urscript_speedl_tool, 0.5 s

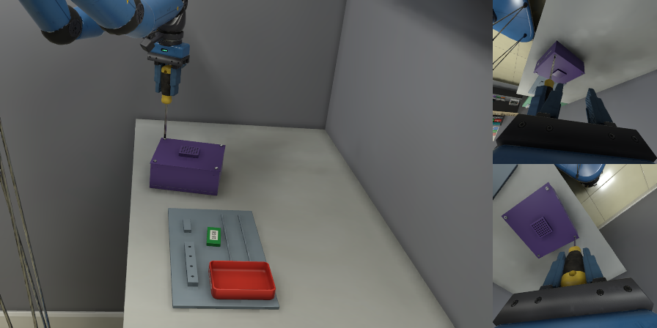R -149 519 1632, 1 100 3, -94 0 35, 32. L -147 484 1741, 42 80 -44, 81 -11 58, 44. Base. Camera 735, 4 40 92, 99 -11 0

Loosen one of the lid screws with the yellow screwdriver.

speedl(in_tool([-0.003, -0.005, 0.000, 0.00, 0.00, -2.19]), a=5) # right
rq_move(255) # right
speedl(in_tool([0.000, 0.000, 0.000, 0.00, 0.00, 0.00]), a=5) # left
rq_move(135) # left
set_base([0.000, 0.000, 0.000])
